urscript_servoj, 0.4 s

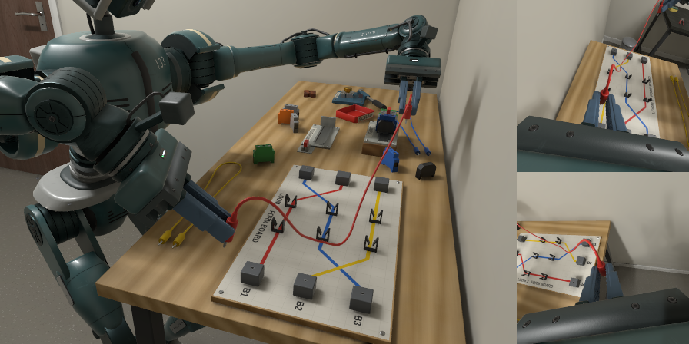R joints 127 58 -117 101 -67 46 -2, 553 -212 220, 53 48 -70, 65 -76 -3, 12. L joints 96 65 -80 68 -47 80 -62, 551 355 221, 31 -73 -61, -92 -39 0, 12. Torso joints 276. Base. Camera 845 -509 498, -56 70 -45, 78 63 1
servoj([2.2137, 1.0189, -2.0414, 1.7670, -1.1752, 0.8106, -0.0398]) # right
rq_move(227) # right
servoj([1.6747, 1.1367, -1.3967, 1.1937, -0.8240, 1.3980, -1.0839]) # left
rq_move(227) # left
set_torso([0.276])
set_base([0.000, 0.000, 0.0000])

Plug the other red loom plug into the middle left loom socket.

servoj([2.1392, 1.1009, -1.9626, 1.7251, -1.0340, 0.8228, -0.3363]) # right
rq_move(255) # right
servoj([1.6377, 1.2074, -1.3707, 1.2553, -0.7090, 1.3100, -1.0920]) # left
rq_move(254) # left
set_torso([0.277])
